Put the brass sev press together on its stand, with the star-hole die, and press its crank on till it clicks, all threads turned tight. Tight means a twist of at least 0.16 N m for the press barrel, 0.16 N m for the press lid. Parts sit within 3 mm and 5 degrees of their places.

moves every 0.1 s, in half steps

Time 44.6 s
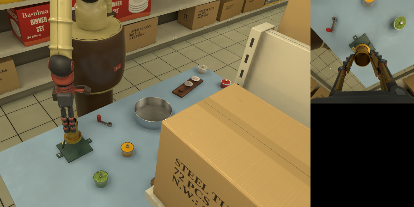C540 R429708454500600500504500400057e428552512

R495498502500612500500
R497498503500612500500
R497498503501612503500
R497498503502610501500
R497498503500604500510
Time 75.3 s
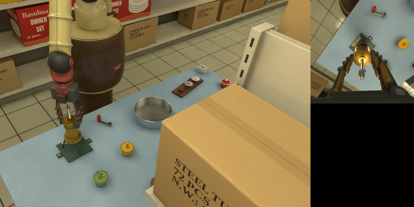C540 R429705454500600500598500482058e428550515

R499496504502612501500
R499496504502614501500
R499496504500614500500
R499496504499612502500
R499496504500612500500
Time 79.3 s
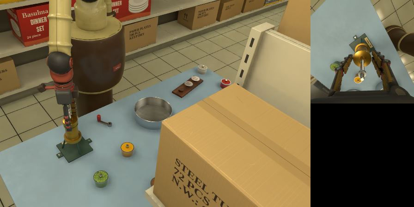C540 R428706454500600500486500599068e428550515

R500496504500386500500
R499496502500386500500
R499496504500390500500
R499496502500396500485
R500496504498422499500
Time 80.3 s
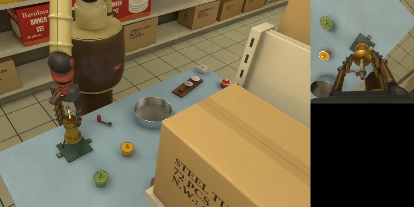C540 R429705454500600500402500519058e428551515

hold
hold
R499498504500510500493
R499498504500526500504
R499498504500556500500
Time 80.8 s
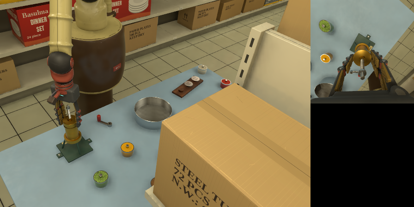C540 R429705454500600500405500531058e428551515

R499498504500584500500
R499498504500602500500
R499498504500608500500
R499498504500612500500
R499498504500612500500
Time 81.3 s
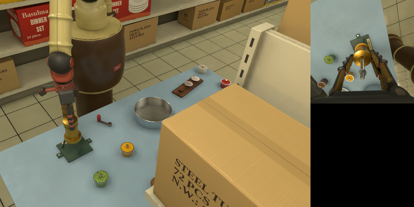C540 R429706454500600500470500596058e428551515

R499498504500612500500
R499498504500612500500
R499498504500614500500
R499498504500614500500
R499498504500612500500
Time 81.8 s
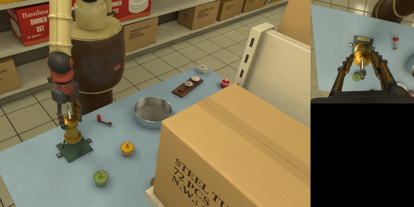C540 R429706454500600500567500575058e428551515

R499498504500612500500
R499498504500612500500
R499498504500612500500
R499498504500612500500
R499498504500614500500
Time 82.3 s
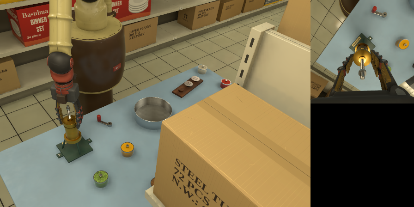C540 R429706454500600500598500482058e428551515

R499498504500614500500
R499498504500612500500
R499498504500612500500
R499498504500612500500
R499498504500614500500
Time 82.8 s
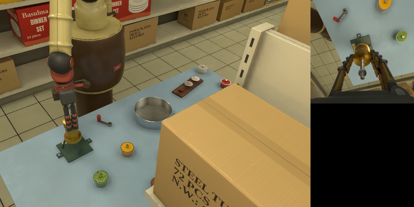C540 R429706454500600500535500407058e428551515

R499498504500614500500
R499498504500612500500
R499498504500612500500
R499498504500612500500
R499498504500612500500
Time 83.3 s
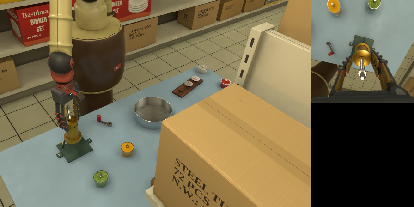C540 R429706454500600500447500415058e428551515

R499498504500610500500
R499498504500604500510
R499498504500578500500
R499498504500548500500
R499498504500516500500
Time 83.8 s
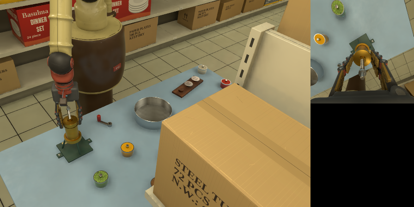C540 R429706454500600500402500479058e428551515

R499498504500490500500
R499496502500456500500
R500494500500426500500
R499496502500408500500
R501496503500400500500
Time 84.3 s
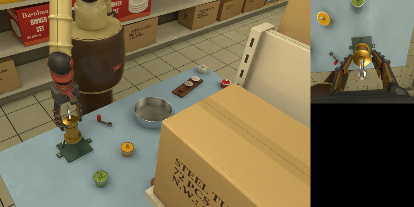C540 R428706454500600500428500431068e428551515

R500496504500396500500
R499496502500396500500
R499496504501396498500
R499496502501396498500
R499496502500396500500
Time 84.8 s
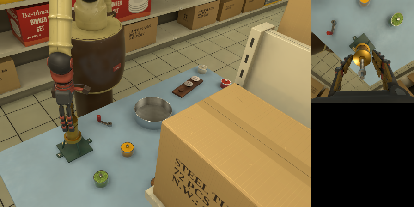C540 R429706454500600500515500401068e428551515

R499496502498396499500
R499496504498396499500
R499496504500396500500
R499496504500396500500
R499498502500396500500
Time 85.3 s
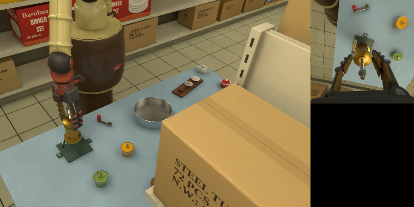C540 R429706454500600500584500446068e428551515

R499498502500396500500
R501496503500396500500
R500496504500396500500
R499496504500396500500
R499496504500398500500
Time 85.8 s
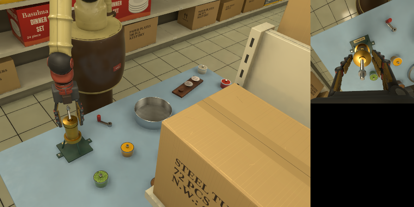C540 R429706455500600500593500538068e428551515

R499496502498406499485
R499496502498428499500
R499496502500454500500
R499496502500478500500
hold
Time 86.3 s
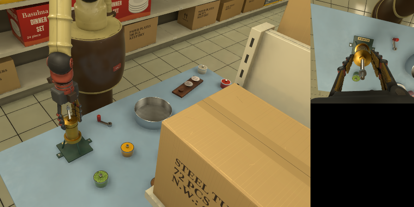C540 R429706454500600500558500581058e428551515

hold
hold
R499498504500502500493
R499498504500502500504
hold
hold
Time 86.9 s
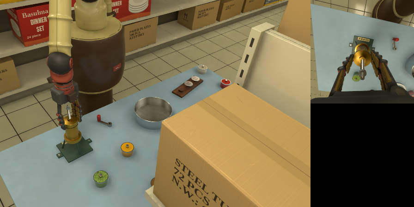C540 R429706454500600500558500581058e428551515

R499498504500508500490
R499498504500522500500
R499498504500552500500
R499498504500582500500
R499498502500600500500
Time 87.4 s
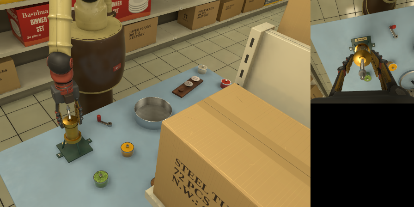C540 R429706454500600500588500548058e428551515

R499498502500606500500
R499498502500608500500
R499498502500608500500
R499498502500608500500
R499498502500602500500
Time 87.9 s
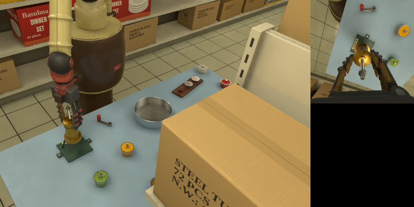C540 R429706455500600500589500454058e428551515

R499498502500576500500
R499498502500550500500
R497496501499526502500
hold
R500496504500504500500
hold
R500496504500504500520
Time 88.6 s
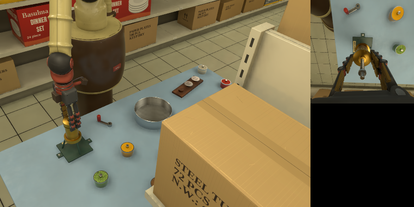C540 R428706454500600500572500430058e428551515

hold
hold
hold
hold
R499496502
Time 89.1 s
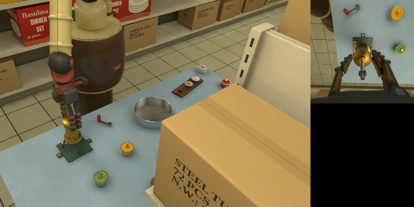C540 R429706455500600500571500429073e428551515

hold
hold
R499494502
R499482504500496500500
R500468504499490502460
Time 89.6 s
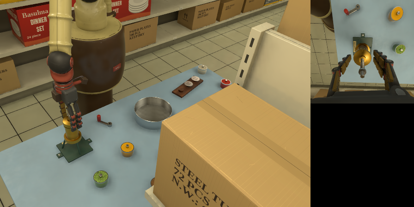C540 R428704455500600500572500430078e428550515

R502454505495488509500
R508446514490488515500
R519448529483490523500
R532456544481492529500
R542466554480492531500
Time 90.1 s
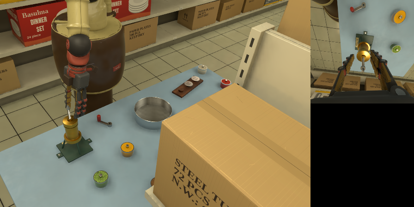C540 R433693461482597487577506437052e436540528

R543474555478492530500e555486559
R543480555479492528500
R543484555477492526500
R543484555485488518500
R544486559494486504500
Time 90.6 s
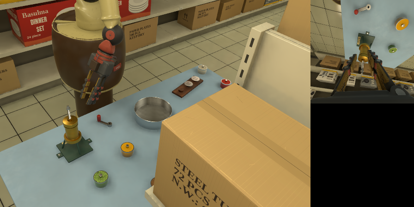C540 R446688475465588468581512443038e447539546

R544488559509488488500
R546492560519490477500
R547494556525492473500
R547498556530494473500
R541504550530494473500
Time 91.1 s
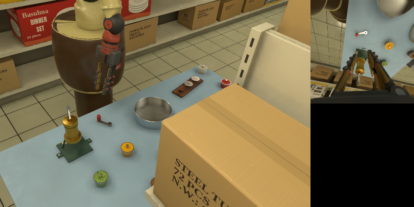C540 R458687491484597482587505451038e448530550

R535508539529494475500
R522512526526494478500
R511512515522494481500
R503508508514496486500
hold
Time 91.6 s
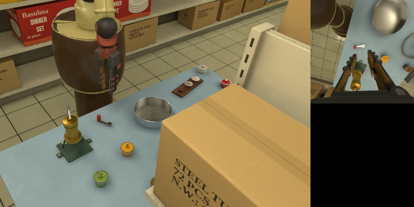C540 R462690495500600500590500456038e446528541

hold
hold
hold
hold
R498498499
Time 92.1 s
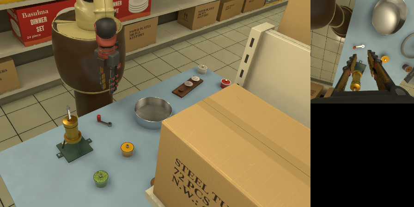C540 R462690495500600500590500456038e446528541

R499498497
hold
hold
hold
R499500504
R499510504e505514491
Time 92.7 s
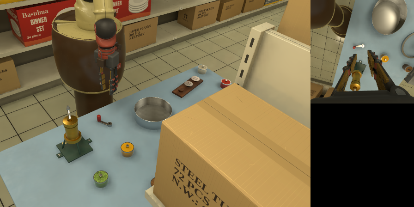C540 R462691495500600500590500456038e446528540

R499524504e507526488
R499532504e508534486
R499526504e505530491
R499518504500500500500e503524497
R499516504e503524499
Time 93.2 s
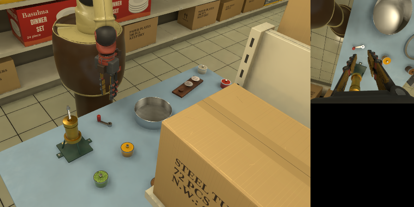C540 R462698495500600500590500456038e447535538

R499518504e503526497
R499518502e505526498
R499520502e506526496
R501520503e506526496
R500518504e505524498
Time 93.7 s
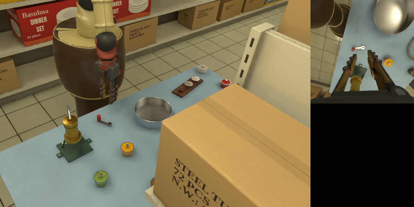C540 R462704495500600500590500456038e447541538

R499518504e503524499
R499518504e503524499
R499518502e503526499
R499520502e503526497
R499520502e503526497
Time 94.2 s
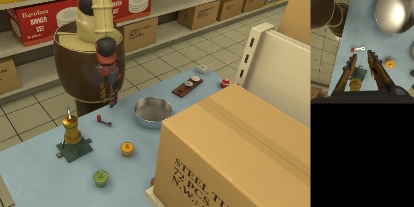C540 R462710495500600500590500456038e447547538

R499518504e503526497
R499518502e503524499
R499520504e503526497
R499520504e503526497
R499520502e505526498
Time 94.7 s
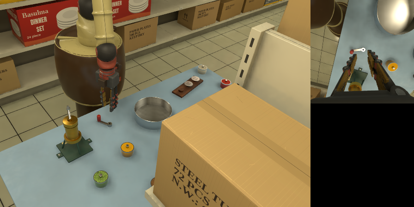C540 R462716495500600500590500456038e447552538

R501520503e505526498
R500520504e505526498
R499518504e503524497
R499516502e503522497
R499516502e503522497
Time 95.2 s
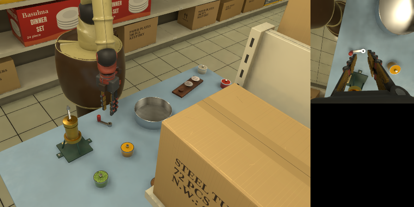C540 R462722495500600500590500456038e447558538

R499516502e503522497
R499516504e503522497
R499514502e503520499
Re502516505
Re502510507
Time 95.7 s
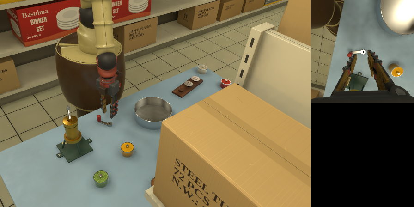C540 R462725495500600500590500456038e447563539

Re501506503
hold
hold
R500516500500498500500
R503534499500494500500
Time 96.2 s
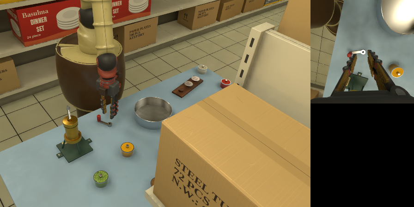C540 R462728495500600500590500457038e447564539

R503552497500492500500
R505556493500492500500
R501552498500494500500
R499540502
R499524504
